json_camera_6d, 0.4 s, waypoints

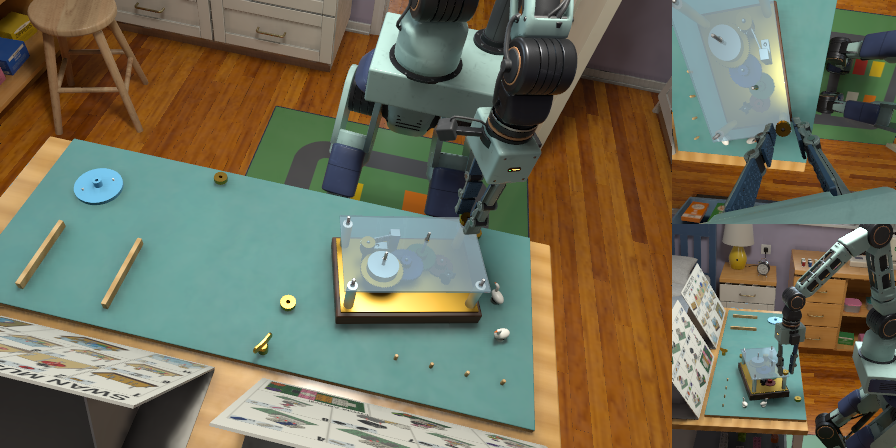R 216 -17 854, -9 61 79, -17 -79 59, 31. Base. Camera 772, 9 -61 -79
{"arm": {"position": [0.216, -0.017, 0.854], "rotation": [-0.982, 0.077, -0.174, -0.167, -0.787, 0.594], "gripper": 0.031}, "base": [0.000, 0.000, 0.000]}

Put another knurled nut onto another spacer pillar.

{"arm": {"position": [0.218, -0.027, 0.842], "rotation": [-0.980, 0.083, -0.179, -0.175, -0.786, 0.593], "gripper": 0.036}, "base": [0.000, 0.000, 0.000]}
